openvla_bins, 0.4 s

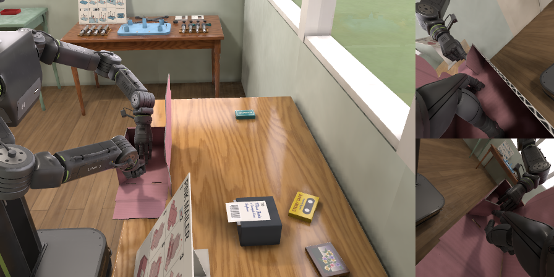R -236 146 1181, 13 87 47, -7 -47 88, 0, tips 22 70 73, 22 119 84, 4 34 54, -9 32 49, -20 31 46. L -245 62 1365, 1 86 51, -5 -51 86, 81, tips 13 11 103, 18 -88 105, 3 -90 105, -10 -90 102, -23 -88 85. Base. Camera 1567, -1 -85 -53

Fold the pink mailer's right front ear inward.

121 125 132 125 126 125 0 128 128 128 128 127 129 128 128 128 128 128 128 128 128 128 128 128 128 128 128 128 255 128 128 128 128 128 128 128 128 128 128 128 128 128 128 128 128 128 128
